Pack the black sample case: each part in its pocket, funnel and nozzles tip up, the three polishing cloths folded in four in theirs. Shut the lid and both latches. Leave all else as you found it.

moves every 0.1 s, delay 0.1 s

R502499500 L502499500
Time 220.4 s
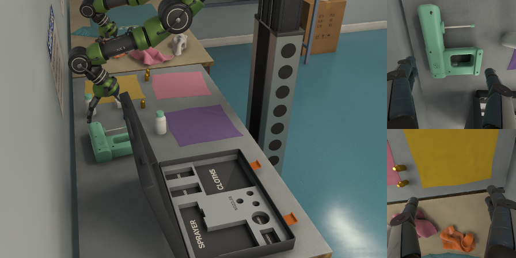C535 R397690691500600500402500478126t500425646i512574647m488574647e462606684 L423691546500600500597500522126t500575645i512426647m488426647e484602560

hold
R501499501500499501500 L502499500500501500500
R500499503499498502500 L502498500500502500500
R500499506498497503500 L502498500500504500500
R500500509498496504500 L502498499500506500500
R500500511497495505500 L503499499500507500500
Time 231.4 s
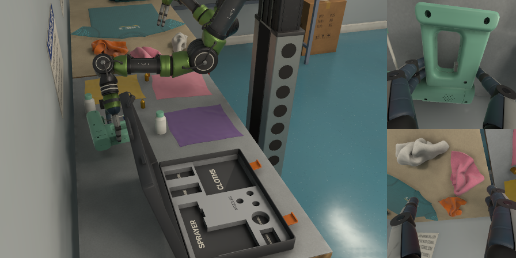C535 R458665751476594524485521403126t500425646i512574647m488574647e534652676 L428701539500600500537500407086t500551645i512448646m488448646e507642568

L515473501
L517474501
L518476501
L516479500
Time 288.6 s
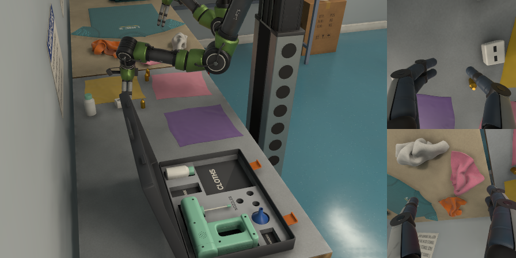C535 R458665751476594524485521403126t500425646i512574647m488574647e534652676 L428704604492598484484515598056t500537645i512464647m488464647e520648580

L479495538510479498500
L481498535509482498500
L485504528508485498500
L488508523507488499500
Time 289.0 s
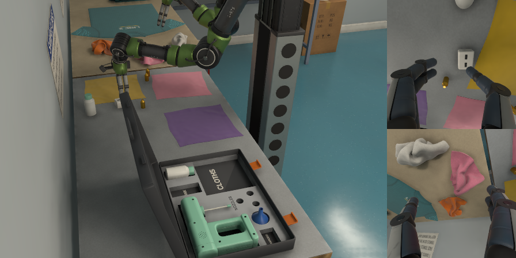C535 R458665751476594524485521403126t500425646i512574647m488574647e534652676 L420703616498600493462506592056t500537645i512464647m488464647e512644583

L492513516505491499500
L495516510503494500500
L498516505
L500515502
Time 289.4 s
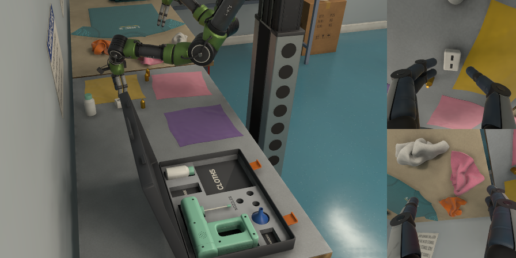C535 R458665751476594524485521403126t500425646i512574647m488574647e534652676 L417707623501600499452501588056t500537645i512464647m488464647e508642585

L501512500
L501509500
hold
hold
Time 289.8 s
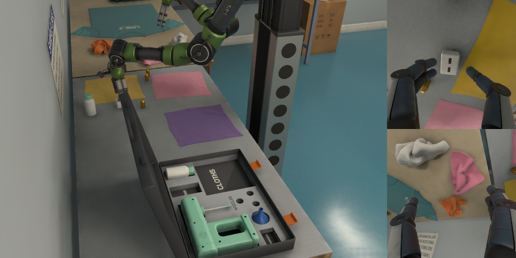C535 R458665751476594524485521403126t500425646i512574647m488574647e534652676 L416711624500600500451500587056t500537645i512464647m488464647e507642586

hold
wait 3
L502499498
hold
hold
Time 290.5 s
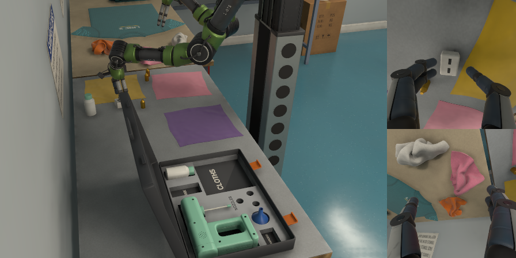C535 R458665751476594524485521403126t500425646i512574647m488574647e534652676 L416712623500600500451500587056t500537645i512464647m488464647e507642586

L501499498
hold
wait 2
L501501499t500497500i500503500m500504500
L502502499m500502500
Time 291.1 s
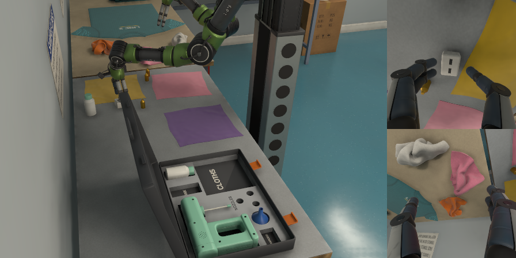C535 R458665751476594524485521403126t500425646i512574647m488574647e534652676 L416712623500600500451500587056t500537645i512464647m488464647e508642586

L503504499500501500500t500497500m500503500
L503506499t500496500i500503500m500503500
L503508500t500499500i500501500m500501500
L503509500501501500500m500501500
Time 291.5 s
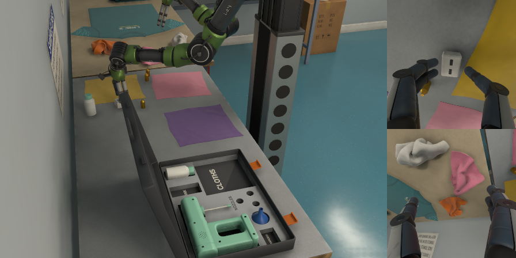C535 R458665751476594524485521403126t500425646i512574647m488574647e534652676 L417713623500600500452500588048t500533645i512468647m488467647e508642586

L503509500
L502509499
L501507499
L501505499
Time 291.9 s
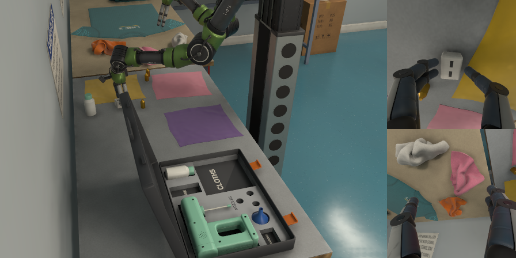C535 R458665751476594524485521403126t500425646i512574647m488574647e534652676 L417716623500600501452500588049t500533645i512468647m488468647e507642586

hold
L501501499
hold
hold
hold
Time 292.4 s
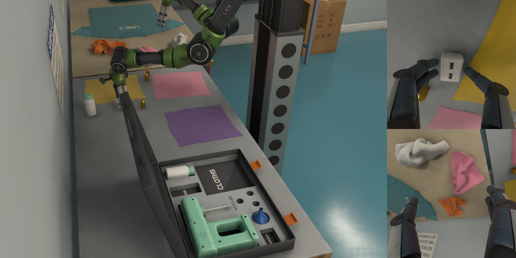C535 R458665751476594524485521403126t500425646i512574647m488574647e534652676 L417718623500600501452500588049t500533645i512468647m488468647e507642586

Lt500495500i500505500m500505500
hold
Lt500495500i500505500m500505500
Lt500495500i500505500m500505500
Lt500495500i500505500m500505500
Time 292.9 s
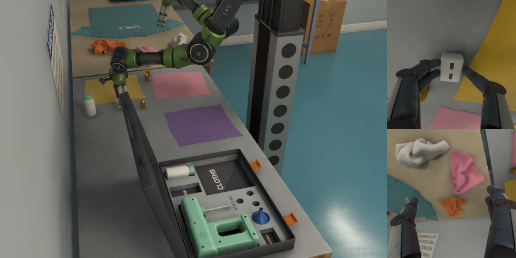C535 R458665751476594524485521403126t500425646i512574647m488574647e534652676 L417718623500600501452500588038t500528646i512473647m488473647e507642586

Lt500499500i500501500m500501500
Lt500494498i500505498m500505498
Lt500487496i500510497m500510497
Lt500483494i500513496m500513496
Lt500484495
Li500513496m500513496
hold
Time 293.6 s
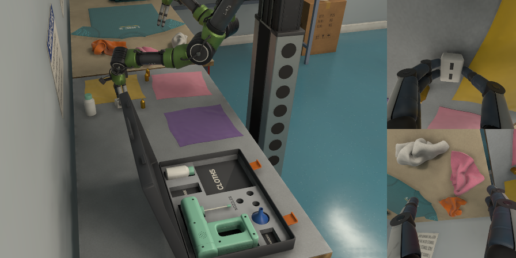C535 R458665751476594524485521403126t500425646i512574647m488574647e534652676 L417718623500600501452500588035t500526645i512474646m488474646e507642586

hold
L501497500
L501495500
L501491500
L501487498
L501482495500500501500
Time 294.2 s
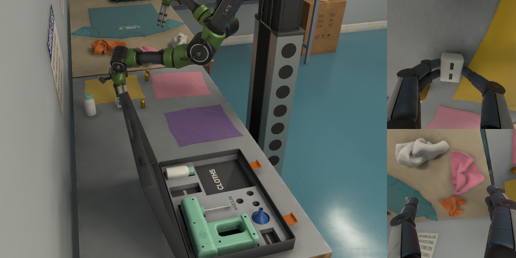C535 R458665751476594524485521403126t500425646i512574647m488574647e534652676 L417717623500600501452500588035t500526645i512474646m488474646e507642586

L500479490500499501500
L497476482500498502500
L495475474500497503500
L493475463500496505500
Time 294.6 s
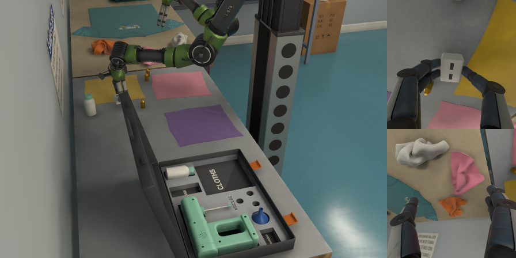C535 R458665751476594524485521403126t500425646i512574647m488574647e534652676 L417711621499600501452499588035t500526645i512474646m488474646e509643584

L492477455499495506500
L490478447499494507500
L490479442499494508500
L490480438499493508500
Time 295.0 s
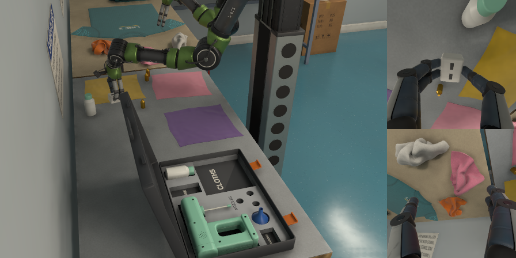C535 R458665751476594524485521403126t500425646i512574647m488574647e534652676 L414703608493600500447496585035t500526645i512474646m488474646e513645580

L490479437499493508500
L491479437500493508500
L492478437500493508500
L493479437499493507500
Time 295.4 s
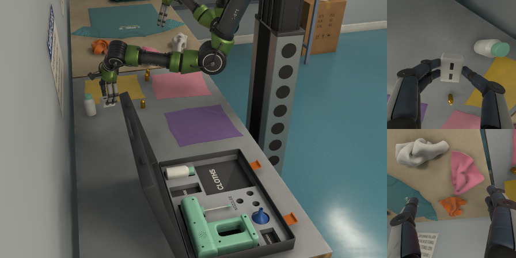C535 R458665751476594524485521403126t500425646i512574647m488574647e534652676 L411697588484599499442492581035t500526645i512474646m488474646e516646574

L494479437499493507500
L495478437499493507500
L496478437499493506500
L498477437500493506500
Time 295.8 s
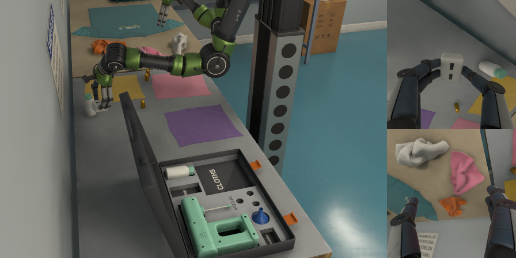C535 R458665751476594524485521403126t500425646i512574647m488574647e534652676 L408690568477597497437487576035t500526645i512474646m488474646e517647569

L499477437500493505500
L501477436500493505500
L503477437500493504500
L504477437500493503500
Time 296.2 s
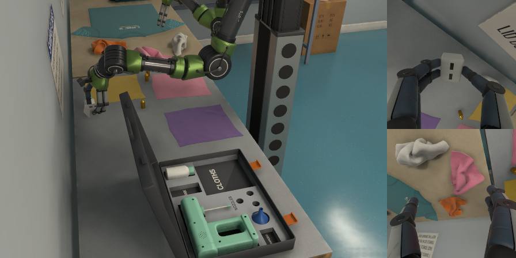C535 R458665751476594524485521403126t500425646i512574647m488574647e534652676 L407683548471596495432483571035t500526645i512474646m488474646e517646564

L506477437500493502500
L508478437501494501500
L510477438502494500500
L513477438502494499500
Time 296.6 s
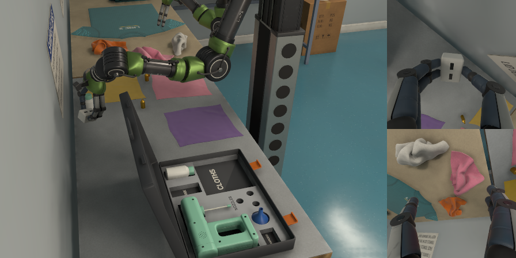C535 R458665751476594524485521403126t500425646i512574647m488574647e534652676 L409676528469595493427481566035t500526645i512474646m488474646e515644557

L515477439502494498500
L519478441503494497500
L523479443503494497500
L529481449503495496500
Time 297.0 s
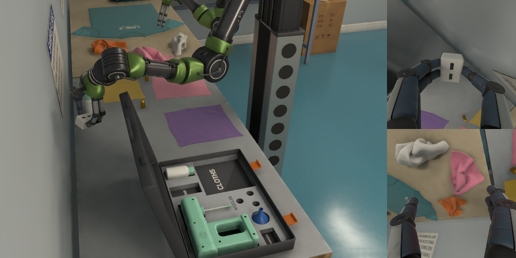C535 R458665751476594524485521403126t500425646i512574647m488574647e534652676 L413669508471595494423480560035t500526645i512474646m488474646e512641548

L536483455503495496500
L543484463503495497500
L550487469502495497500
L556489477502495498500
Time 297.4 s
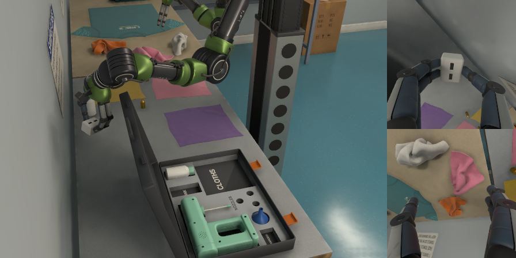C535 R458665751476594524485521403126t500425646i512574647m488574647e534652676 L424664493475597496419481555035t500526645i512474646m488474646e513639541

L561491482502495498500
L564491486502495499500
L566492487501495499500
L566493488501495499500
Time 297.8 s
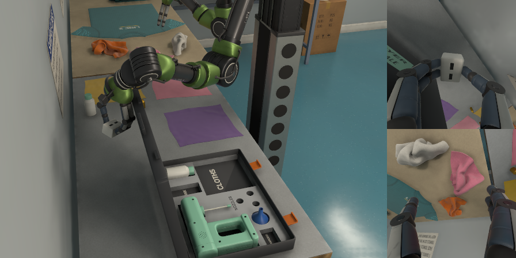C535 R459665751476594524485521403126t500425646i512574647m488574647e534652676 L442661486477597497415481550035t500526645i512474646m488474646e522642541

L566494487501495499500
L566495487502494499500
L565496486502494499500
L565499485501492499500
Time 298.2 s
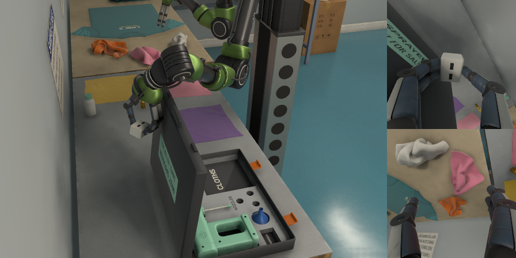C535 R459665751476594524485521403126t500425646i512574647m488574647e534652676 L463659482477597497413481545035t500526645i512474646m488474646e531645543

L564501484501491498500
L564504482501490498500
L563506481501490498500
L562510479501489498500
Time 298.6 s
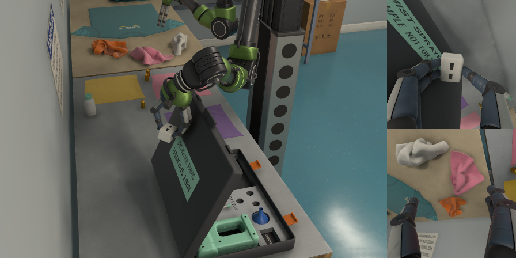C535 R459665751476594524485521403126t500425646i512574647m488574647e534652676 L484659477479598496409482536035t500526645i512474646m488474646e539647545

L561512477501488498500
L560515476501487498500
L558517475501487497500
L556520473501487497500
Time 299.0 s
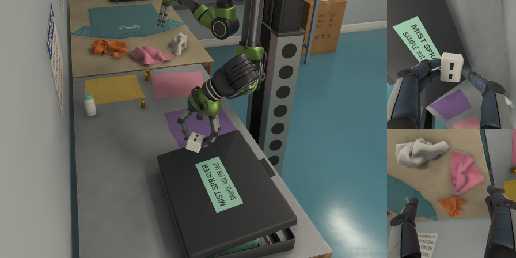C535 R459665751476594524485521403126t500425646i512574647m488574647e534652676 L503663470481598495404483524035t500526645i512474646m488474646e544648545

L554522470501486497500
L552526468502486496500
L550528467502486496500
L547530466502486495500
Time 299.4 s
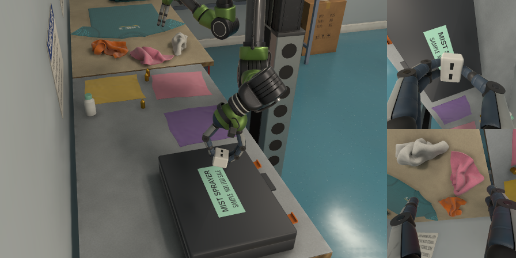C535 R459665751476594524485521403126t500425646i512574647m488574647e534652676 L521670461484599494402485509035t500526645i512474646m488474646e549647543

L545532465502486495500
L543534465503486495500
L541536464503487495500
L538537465503487494500
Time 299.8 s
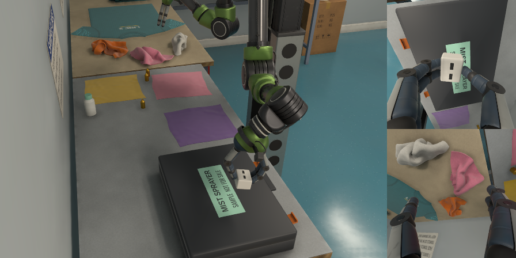C535 R459665751476594524485521403126t500425646i512574647m488574647e534652676 L535681449490599496401490493035t500526645i512474646m488474646e552645537

L535537466502488494500
L530535470502489495500
L525533475502491496500
L519530480501493497500
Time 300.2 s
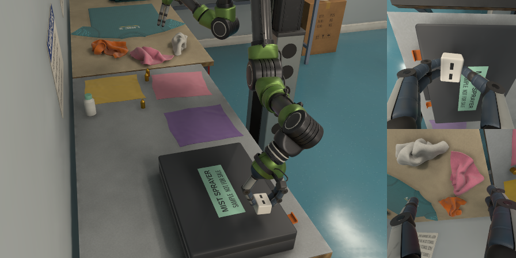C535 R459664751476594524485521403126t500425646i512574647m488574647e534652676 L547693438496600499402496480035t500526645i512474646m488474646e556640528

L513527485500495497500
L509523491
L505523496
L504526498
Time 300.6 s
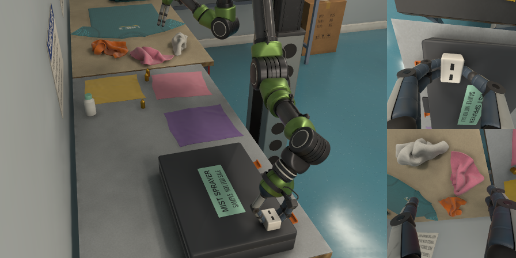C535 R459665751476594524485521403126t500425646i512574647m488574647e534652676 L552700432499600500404499473034t500526645i512475645m488475645e557636522

L501522498
L501518500501500500500
L501519500
hold
